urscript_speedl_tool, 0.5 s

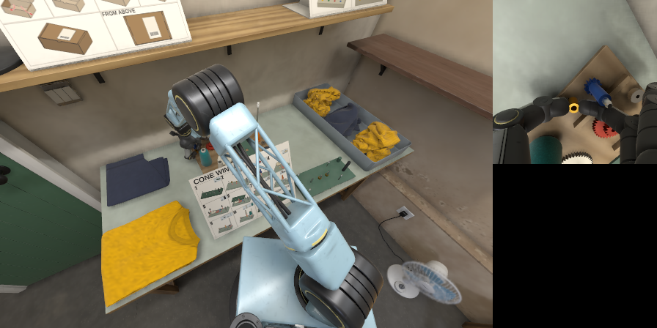R -280 792 670, 6 99 16, 35 -17 92, 10, tips 0 -19 157, 30 114 166, 0 14 159, -30 109 170. Base. Camera 1596, 0 81 59, 100 0 0

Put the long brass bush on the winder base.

speedl(in_tool([-0.042, 0.063, -0.097, 0.00, 0.01, -0.06]), a=5)
rq_move(255)
set_thumb([0.000, 0.000, 0.000])
set_index([0.000, -0.007, 0.005])
set_middle([0.000, 0.000, 0.000])
set_ring([0.000, -0.003, 0.003])
set_base([0.000, 0.000, 0.000])
